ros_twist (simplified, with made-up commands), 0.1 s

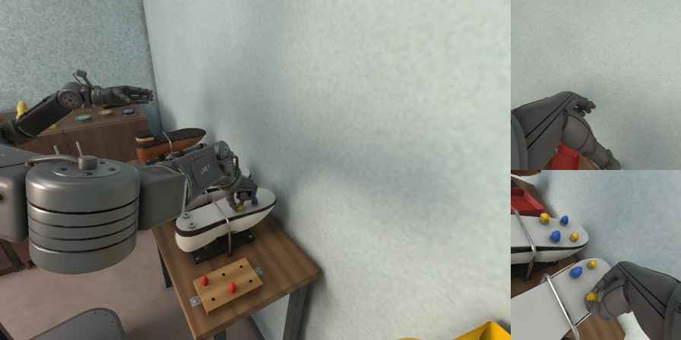R 556 -273 135, -2 0 -100, 96 26 -2, 3, tips 12 29 104, 13 53 105, 6 36 56, -8 34 51, -17 33 46. L 497 202 301, 51 -85 -9, -86 -52 2, 81, tips 13 10 103, 18 -89 104, 3 -89 105, -11 -90 102, -24 -88 86. Base. Camera 238 -736 592, 53 66 -53, 79 -61 3

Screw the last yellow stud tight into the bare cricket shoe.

right_twist: {linear: {x: 0.001, y: -0.011, z: 0.009}, angular: {x: 0.05, y: -0.01, z: -1.52}}
right_gripper: {position: 0.000}
right_thumb: {thumb_x: 0.001, thumb_y: -0.009, thumb_z: 0.013}
right_index: {index_x: 0.000, index_y: 0.000, index_z: 0.000}
right_middle: {middle_x: 0.000, middle_y: 0.000, middle_z: -0.015}
right_ring: {ring_x: 0.001, ring_y: -0.001, ring_z: -0.012}
right_little: {little_x: 0.001, little_y: 0.000, little_z: -0.010}
left_twist: {linear: {x: 0.000, y: 0.000, z: 0.000}, angular: {x: 0.00, y: 0.00, z: 0.00}}
left_gripper: {position: 0.081}
left_thumb: {thumb_x: 0.000, thumb_y: 0.000, thumb_z: 0.000}
left_index: {index_x: 0.000, index_y: 0.000, index_z: 0.000}
left_middle: {middle_x: 0.000, middle_y: 0.000, middle_z: 0.000}
left_ring: {ring_x: 0.000, ring_y: 0.000, ring_z: 0.000}
left_little: {little_x: 0.000, little_y: 0.000, little_z: 0.000}
cmd_vel: {linear: {x: 0.000, y: 0.000}, angular: {z: 0.00}}
